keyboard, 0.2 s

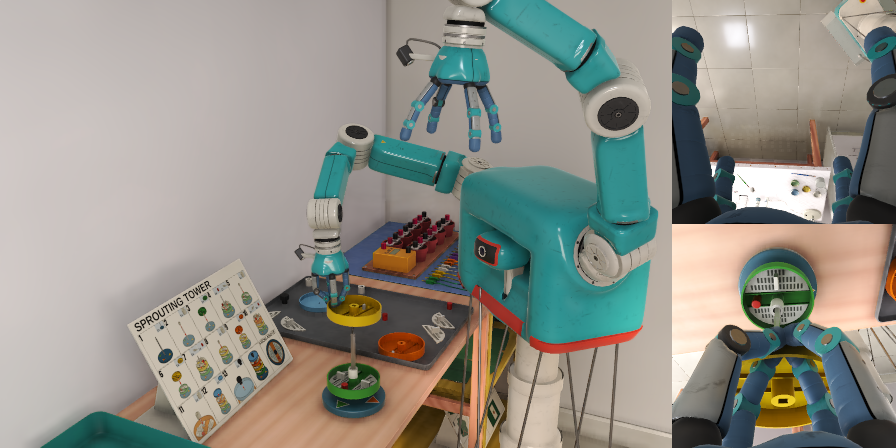R -19 679 1482, 7 100 -3, 99 -6 13, 0, tips 0 -6 121, 7 0 123, 0 7 122, -7 0 122. L 167 200 1017, -9 100 -3, -28 0 96, 126, tips 0 73 123, 73 0 123, 0 -73 123, -73 0 123. Base. Camera 916, -1 31 95, 100 2 0

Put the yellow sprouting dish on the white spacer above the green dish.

R> a2 f10 s9 q2 thumb 0 0 1 index 0 0 -1
